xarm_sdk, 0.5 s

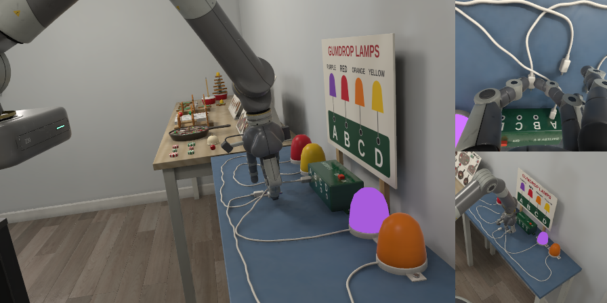R 616 206 43, 7 9 -99, -20 98 7, 7, tips 0 -15 175, 30 97 175, 0 15 177, -30 97 175. Camera 640 -732 400, -13 96 -25, 99 10 -12
arm.set_servo_cartesian([616.0, 206.4, 43.4, 175.8, 4.9, -169.0])
arm.set_gripper_position(38)
arm.move_thumb(0.0, -15.4, 174.9)
arm.move_index(30.3, 97.1, 174.9)
arm.move_middle(0.0, 14.7, 177.0)
arm.move_ring(-30.3, 97.2, 174.9)

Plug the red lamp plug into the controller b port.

arm.set_servo_cartesian([660.9, 225.0, 44.2, 156.9, 4.1, -172.8])
arm.set_gripper_position(0)
arm.move_thumb(0.0, 13.2, 159.7)
arm.move_index(30.3, 95.4, 175.4)
arm.move_middle(0.0, -28.0, 150.7)
arm.move_ring(-30.3, 95.8, 175.5)
